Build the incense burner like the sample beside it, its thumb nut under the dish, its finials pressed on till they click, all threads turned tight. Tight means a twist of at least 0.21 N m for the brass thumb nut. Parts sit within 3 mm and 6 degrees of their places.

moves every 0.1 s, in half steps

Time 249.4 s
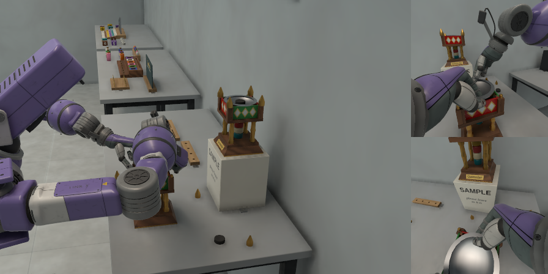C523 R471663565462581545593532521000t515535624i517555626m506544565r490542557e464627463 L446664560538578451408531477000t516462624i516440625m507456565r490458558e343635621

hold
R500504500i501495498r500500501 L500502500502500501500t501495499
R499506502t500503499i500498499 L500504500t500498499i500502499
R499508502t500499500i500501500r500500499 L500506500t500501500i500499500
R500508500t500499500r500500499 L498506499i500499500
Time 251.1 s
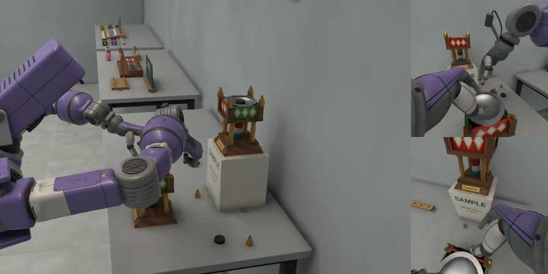C523 R485659563467588535594526523028t515517625i516577625m506543574r490540566e463622466 L455654567535580451407524472017t515476625i515430625m506457574r490460566e351630621

R572544437479488478500 L581484556495488513500
R562550435479490478500 L581496556495486513500
R556558434481490479500 L581510556495486513500
R552564433481490479500e503516458 L579524555495488511500
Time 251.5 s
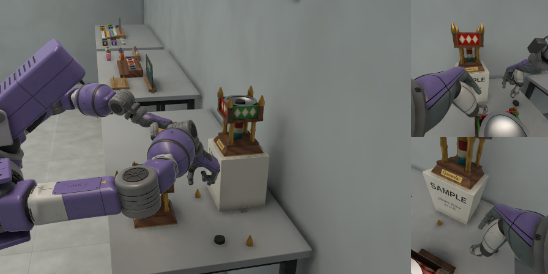C523 R500670548480596518595514528028t515517625i516577625m506543574r490540566e464626459 L473653579531581451408513463017t515476625i515430625m506457574r490460566e365627619

R549568434483490480500e502516460 L574542551494488510500
R546568437483490480500 L568554546494488508500
R542570442484490480500 L560570543496490509500
R534564451487492484500 L551578534497492507500
